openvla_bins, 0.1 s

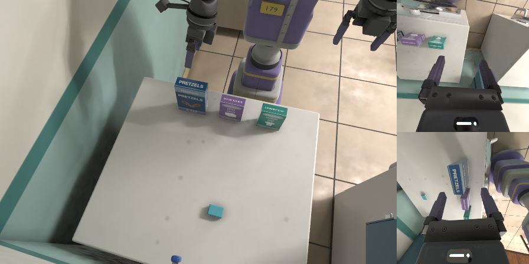R -14 -202 667, -19 56 81, 27 -76 59, 68. L 343 -197 560, 3 43 90, 96 22 -14, 68. Camera 724, -3 -43 -90

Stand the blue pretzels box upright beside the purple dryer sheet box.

done
